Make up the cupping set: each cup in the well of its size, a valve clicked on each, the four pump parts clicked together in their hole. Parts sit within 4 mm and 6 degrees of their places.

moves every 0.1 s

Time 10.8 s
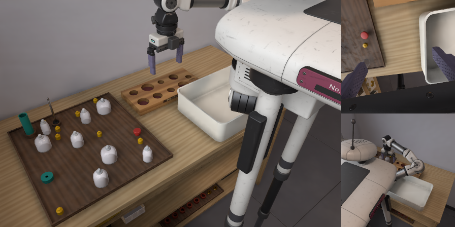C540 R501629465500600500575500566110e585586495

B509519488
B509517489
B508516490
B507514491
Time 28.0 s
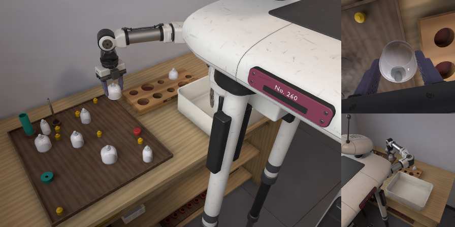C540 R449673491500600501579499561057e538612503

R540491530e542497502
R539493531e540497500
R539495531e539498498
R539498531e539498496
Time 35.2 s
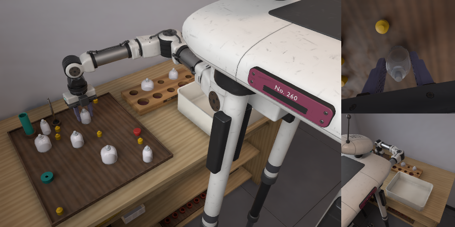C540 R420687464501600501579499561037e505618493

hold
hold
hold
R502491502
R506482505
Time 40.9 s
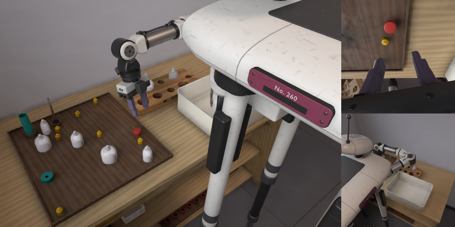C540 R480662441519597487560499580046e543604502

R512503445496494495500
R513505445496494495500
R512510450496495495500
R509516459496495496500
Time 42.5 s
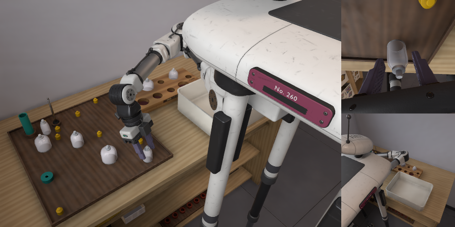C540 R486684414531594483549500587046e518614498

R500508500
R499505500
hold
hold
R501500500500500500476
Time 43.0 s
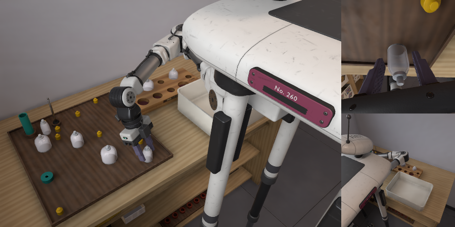C540 R486686414530594483550500587046e517615498

hold
R500500500
hold
hold
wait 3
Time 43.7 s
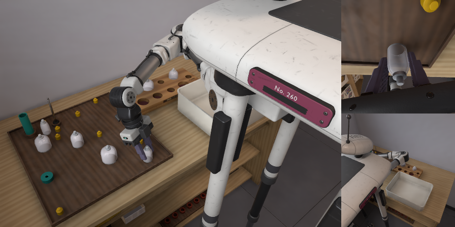C540 R486686414530594483550500587033e517616498

R500490501500502500500
R501479504500504500500e511486503
R504469515500506500500e526481506
R506464526500508500500e541481509
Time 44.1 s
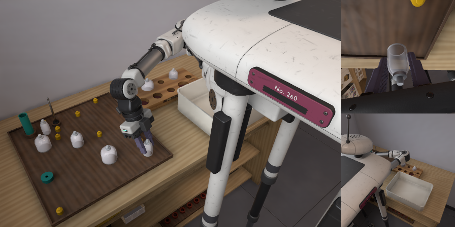C540 R487677416529594481554500584033e523610499

R508466536500510500500e552485509
R510471542500510499500e557488507
R511477547500510499500e558493503
R511481550500510499500e555496499
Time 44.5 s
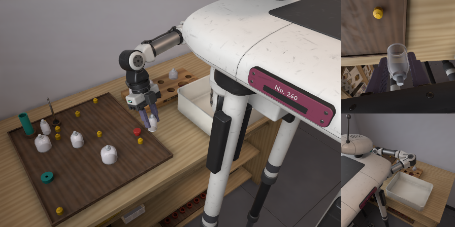C540 R491665434526594477566500575033e547605502

R511484551500510499500e551496496
R511487551500510500500
R510489552500510500500
R511491553501510500500
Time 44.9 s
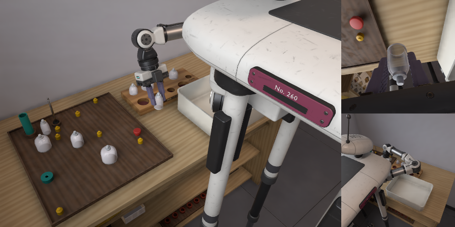C540 R495658456522594472577501563033e568605500

R511492553501510499500
R511493553501510499500e525498492
R511496553500510500500e520488490
R510500553500510500500e516482490
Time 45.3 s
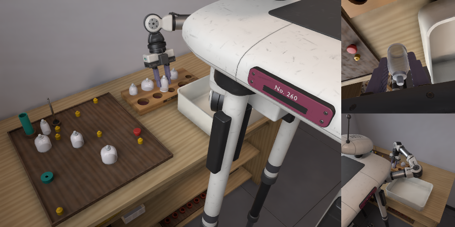C540 R500655479518593469586500551033e580604496

R510504553501510500500e511492494
R510510552501510500500e507504498
R510521548501510500500
R508530541501510500500
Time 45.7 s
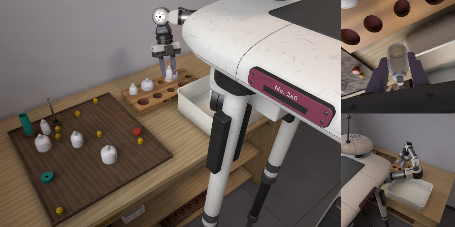C540 R505660501513593467593500537033e584604495

R505535528501508500500
R502535515501507500500
R500528506501505500500e501510501
R500518502e499505501
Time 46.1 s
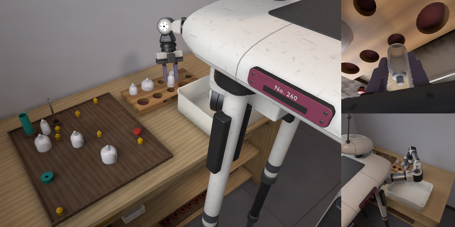C540 R507674510510594466596500527033e585611496

R500508500500501500500
hold
hold
hold
R500504499
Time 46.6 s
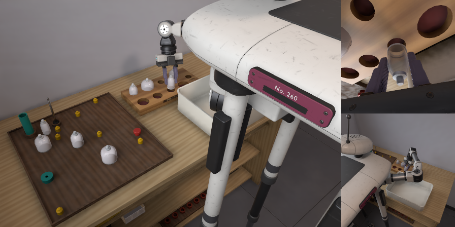C540 R507676510509594466597500526033e585612496

R500508499501500500500
R500509500
R500508500
R499510500
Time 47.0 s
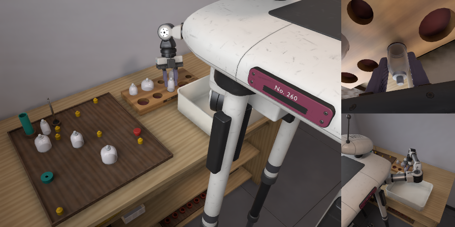C540 R507679509509594467597499526033e585614496

R499512500
R500510500
R500506500
R500503500
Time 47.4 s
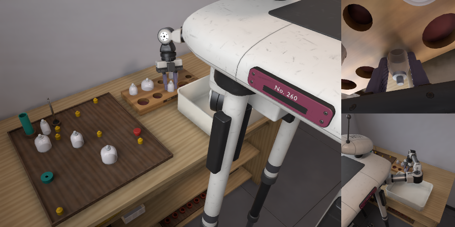C540 R507683509509594467597500526033e585616496

hold
hold
R500501500500500500510
hold
hold
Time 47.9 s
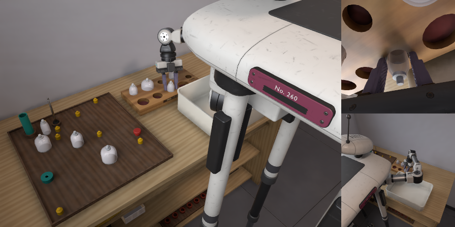C540 R507684509509594467597500526042e584617496

hold
R500495500
R500485500
R500472499e501483498
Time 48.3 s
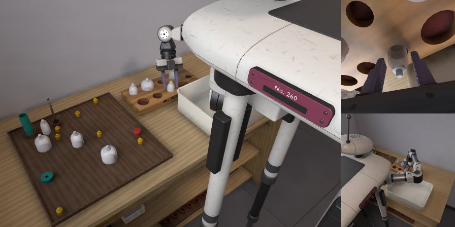C540 R507679509509594467597500526043e585615496

R499460498501499500500e501476497
R494458489502498500500e499476497
R486465475503497501500e497480498
R479475464504497501500e493484500
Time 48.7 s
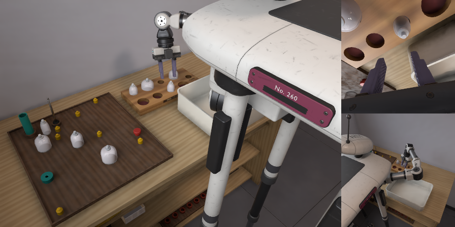C540 R503663502509595471596499529043e584606495

R476485457504497501500e489487502
R474494454504497502523e484491504
R474499454504497502500e480492505
R473501453503496502500e475491506
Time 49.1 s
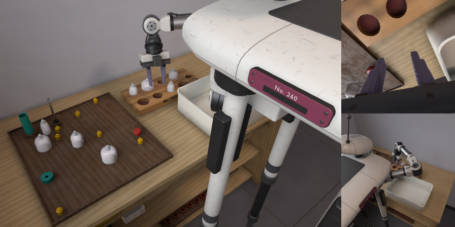C540 R491660482509597478594499534045e578601496

R473502453503496502500e471493507
R474503453504497502500e467493507
R474503454504497502500e462492506
R473503454504497502500e457491504
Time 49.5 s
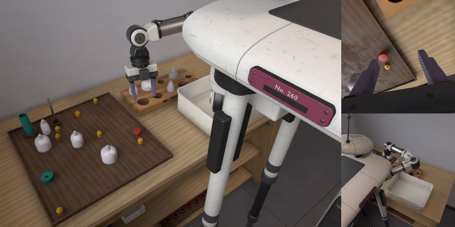C540 R480661462507599485592499538066e563597499

R473503454504497502500e453491502
R474503453503496502500e450491499
R474503453503496502500e447490495
R474503453504497502500e445500495
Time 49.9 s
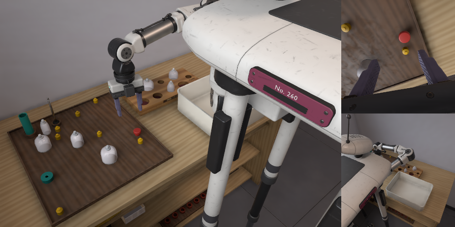C540 R468663442505599491590499543066e541592499

R474502454504497503500e443510493
R473504455504497503500
R474506455504497502500
R477510459503497502500
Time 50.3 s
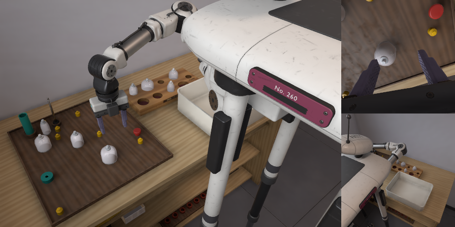C540 R456665422502600498588499547066e515594493

R482516468503497502500
R488519480502498502500
R494516490501499502500
R498511497
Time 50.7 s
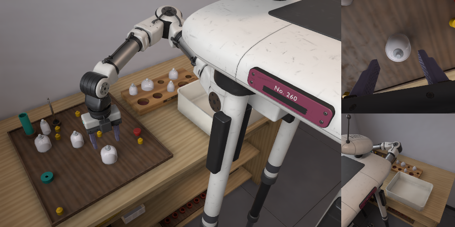C540 R452672414500600501587500550066e502596487

Re499499499
R500501500500499500500
hold
hold
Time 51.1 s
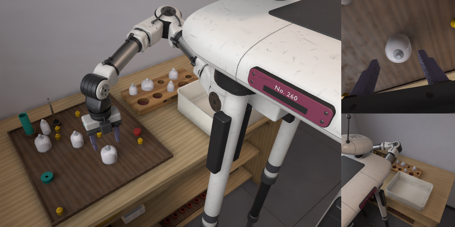C540 R452673414500600501586499550066e502595486

R500508501
R500516501
R501523501
R500524500
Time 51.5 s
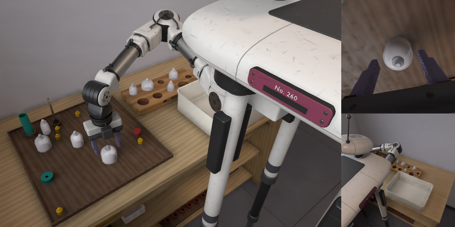C540 R452681414500600501586499550066e501599487

R500520500
R500514500e497504499
R500509500
R500505500
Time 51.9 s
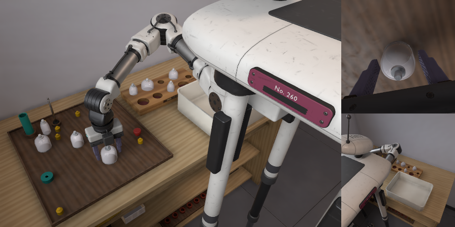C540 R452686414500600501586499550066e499602487

R500502500
hold
R500500500500500500476
hold
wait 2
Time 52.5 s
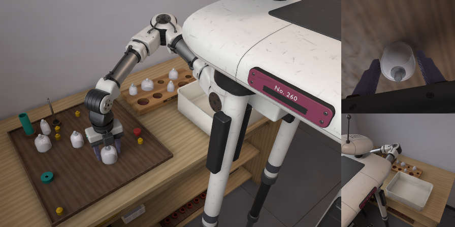C540 R452686414500600501586500550053e499602487

hold
hold
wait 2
R501490501
R503478504
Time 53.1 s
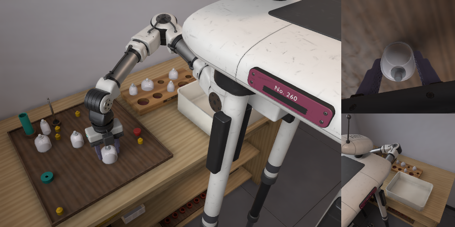C540 R452685414500600501586500550052e500601487

R509468514
R516464524e536479514
R522467533e547481517
R526473539e554487518
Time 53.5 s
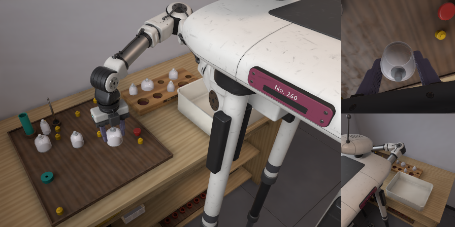C540 R459670424499600501586500550052e514594492

R528480543e559493517
R529484544e560497513
R529487545e561500509
R529489546e561503505
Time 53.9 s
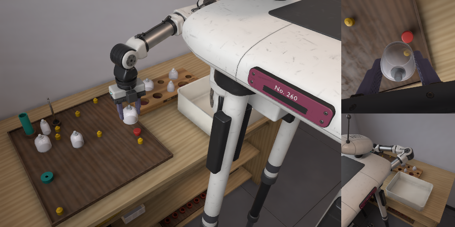C540 R471663443500600500586500550052e541592499

R529491546e560505502
R530492546e559507498
R530493546e555508494
R530493546e552507490
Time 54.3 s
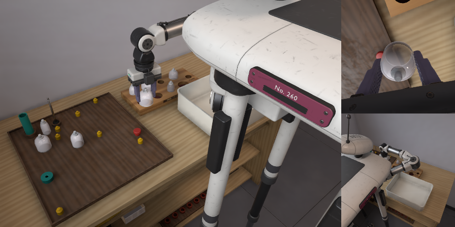C540 R484659463500600500586500550052e567595498

R529493546e547507488
R530494546e543507486
R530495547e539507485
R529497547e534509486
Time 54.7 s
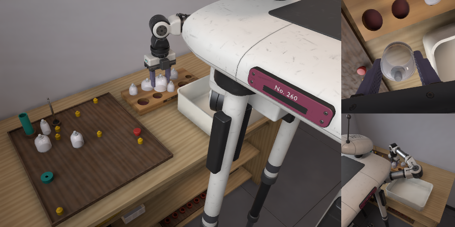C540 R497656483500600500586500550052e587599492

R529499547e529510487
R530502546e525508487
R530506546e521510489
R529510545e517512491
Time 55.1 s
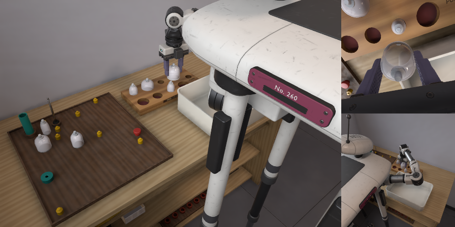C540 R510657504501600500586500550052e599603486

R527519543e514514493
R524527538e511515495
R516533527
R509534515
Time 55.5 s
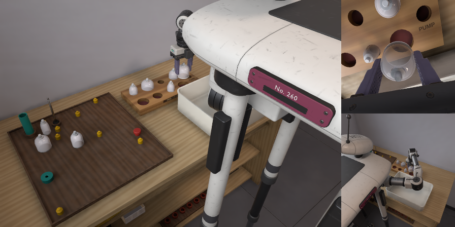C540 R521668519501600500586500550052e603610484

R504527507
R501518502
R500509500
hold
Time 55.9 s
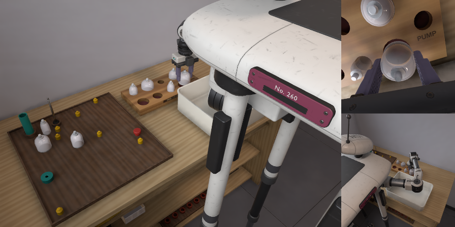C540 R522677521501600500586499550052e604615485

hold
R499503499
R498507499
R498509499
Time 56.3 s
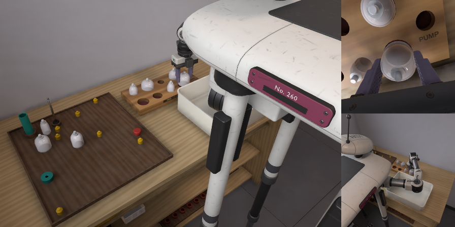C540 R521679521501600500586499550052e604616485

R499509500
R500510500
R500511500e500501500
R500509500e500500500
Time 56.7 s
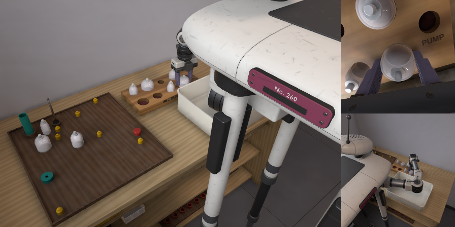C540 R521683521501600500586499550052e603618485

R500506500
hold
hold
R500501500500500500510
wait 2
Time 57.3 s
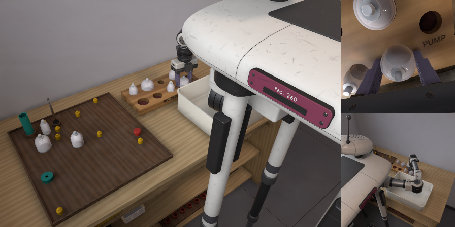C540 R521684521501600500586499550052e603618485

hold
hold
hold
R500498500
R500490500
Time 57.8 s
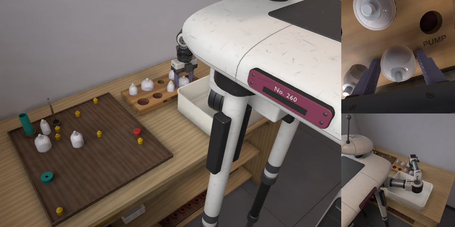C540 R521684521501600500586499550062e603618485

R500479500
R499465499
R496457496e499478499
R485460486e493478503
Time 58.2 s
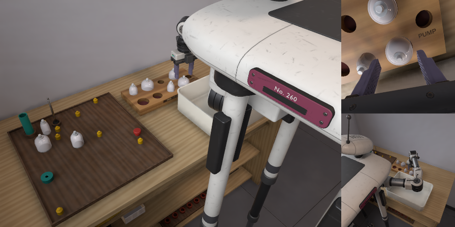C540 R521670520501600500587499550062e603612485

R473469475e483481509
R464481469e478487513
R461490466500500500492e473490515
R460497464e470492516
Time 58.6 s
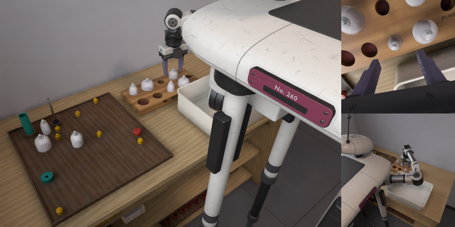C540 R506661508501600501587499550062e594605490

R459500464e466495517
R459501464e464494516
R460502464e461495515
R460502464e458496514
